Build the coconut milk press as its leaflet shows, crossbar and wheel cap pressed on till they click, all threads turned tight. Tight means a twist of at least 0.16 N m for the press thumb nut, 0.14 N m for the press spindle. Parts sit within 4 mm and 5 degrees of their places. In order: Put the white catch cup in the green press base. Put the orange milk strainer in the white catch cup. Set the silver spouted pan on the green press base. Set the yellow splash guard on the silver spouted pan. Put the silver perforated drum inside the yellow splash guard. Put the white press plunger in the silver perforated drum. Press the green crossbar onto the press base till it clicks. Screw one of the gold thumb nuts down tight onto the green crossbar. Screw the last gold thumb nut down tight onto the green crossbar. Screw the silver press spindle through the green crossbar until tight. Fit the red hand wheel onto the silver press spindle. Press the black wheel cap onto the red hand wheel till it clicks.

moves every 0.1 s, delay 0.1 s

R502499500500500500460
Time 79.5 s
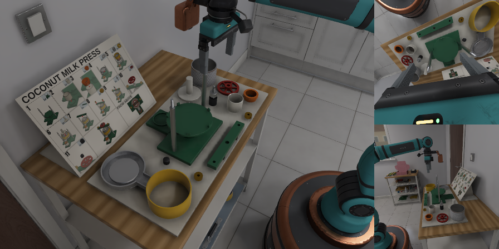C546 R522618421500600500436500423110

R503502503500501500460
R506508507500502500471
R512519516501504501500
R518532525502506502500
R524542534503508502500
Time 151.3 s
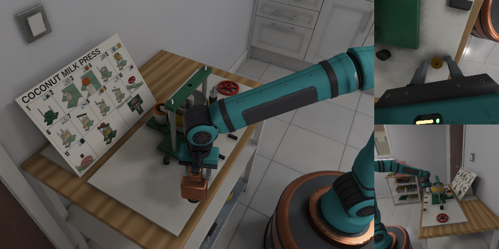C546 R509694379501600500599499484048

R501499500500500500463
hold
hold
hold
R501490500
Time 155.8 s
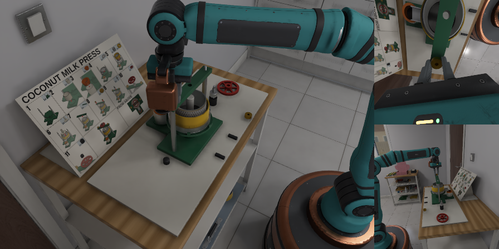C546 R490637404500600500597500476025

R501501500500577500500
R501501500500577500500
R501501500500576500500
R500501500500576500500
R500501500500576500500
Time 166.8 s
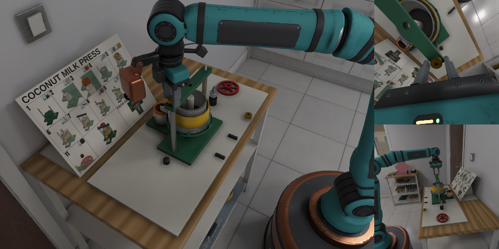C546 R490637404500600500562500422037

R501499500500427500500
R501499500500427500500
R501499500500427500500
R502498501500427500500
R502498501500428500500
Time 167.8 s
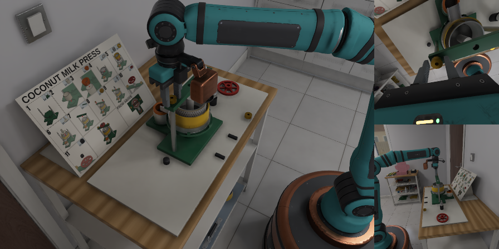C546 R490637404500600500562500578037

hold
hold
R502498500500522500463
R502498500500544500500
R502498500500564500500
R501498500500571500500
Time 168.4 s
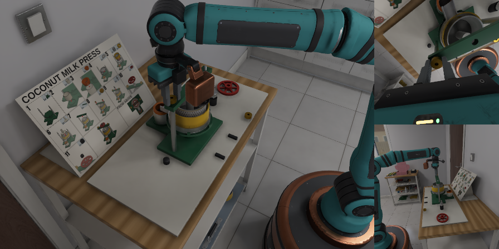C546 R490637404500600500579500561026

R501498500500573500500
R501498500500573500500
R501498500500573500500
R501498500500573500500
R501498500500573500500
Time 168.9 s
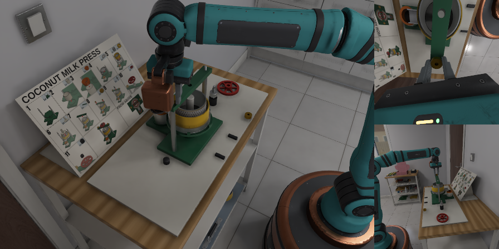C546 R490637404500600500594500466026

R501498500500573500500
R502499500500573500500
R502499500500573500500
R502499500500573500500
R502499500500573500500
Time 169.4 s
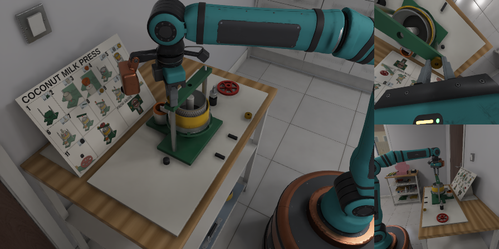C546 R490637404500600500522500402026

R501499500500573500500
R501499500500573500500
R501499499500573500500
R501499499500573500500
R501499499500573500500
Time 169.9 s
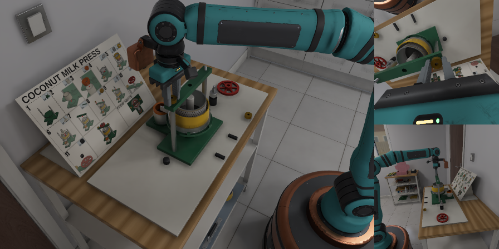C546 R490638404500600500429500429026

R501499500500573500500
R501499500500573500500
R501499500500573500500
R501499500500573500500
R501499500500573500500
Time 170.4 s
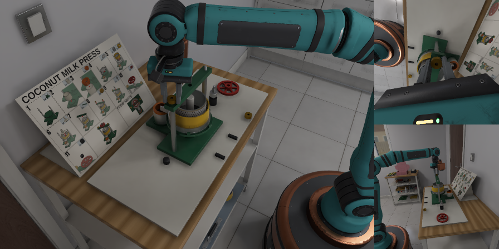C546 R490638404500600500402500522026

R501499499500572500500
R501499499500572500500
R501499499500572500500
R501499500500557500500
R501499500500536500500
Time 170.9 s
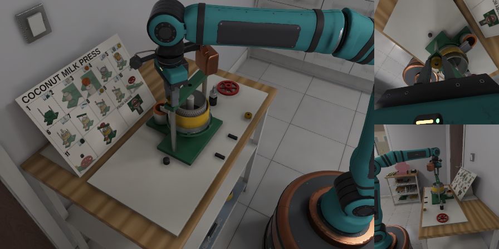C546 R490638404500600501465500594026

hold
hold
hold
hold
R501498500500477501511
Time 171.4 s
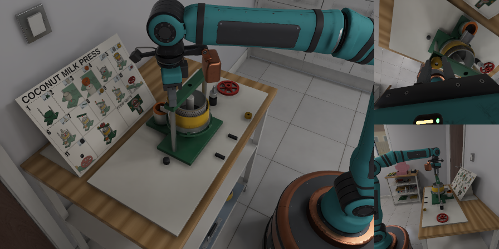C546 R490638404501600501486500599026

R501498500500455501500
R502498500500436501500
R502498500500430500500
R502499500500429500500
R501499500500428500500
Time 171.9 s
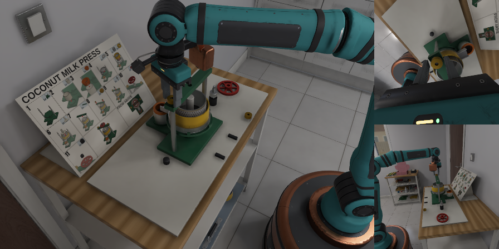C546 R490638404500600500429500570037

R501499500500428500500
R501498500500428501500
R502498500500428501500
R502498500500428501500
R502499500500428501500
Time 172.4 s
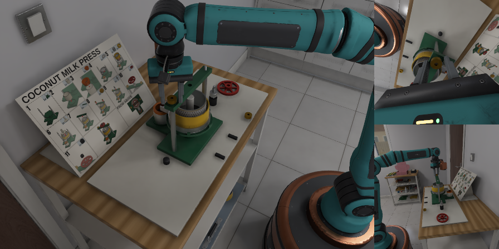C546 R490638404500600500402500479037

R501499500500428501500
R501499500500428500500
R502498500500428500500
R502498500500428500500
R502498500500428501500
